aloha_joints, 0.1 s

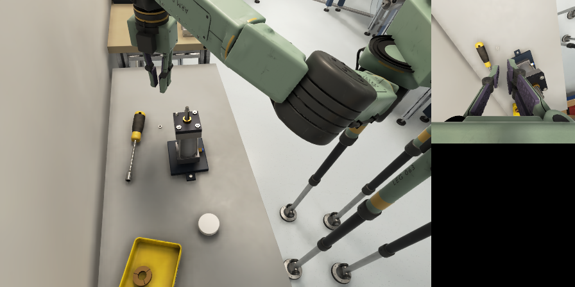R joints -54 114 80 92 65 98 56, 731 30 192, -1 0 -100, -99 14 1, 16. Torso joints 601. Base. Camera 575 513 584, 1 -63 -78, -99 -11 8
[-0.937, 1.988, 1.400, 1.600, 1.138, 1.718, 0.983, 0.13, 0.601, 0.000, 0.000, 0.000]

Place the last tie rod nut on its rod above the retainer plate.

[-0.891, 1.945, 1.494, 1.614, 1.187, 1.621, 0.572, 0.13, 0.602, 0.000, 0.000, 0.000]
